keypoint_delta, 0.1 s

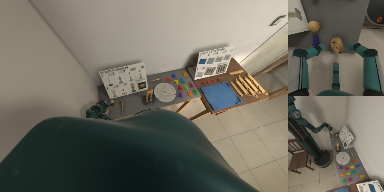R -353 816 273, -17 97 17, -27 12 -96, 68, tips 0 -42 153, 37 21 153, -37 21 152. Base. Head 23 64. Camera 1704, 0 90 45, 100 0 0

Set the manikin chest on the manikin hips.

R498506500500500495502499504t500500500i500500500m500500500 B500500500
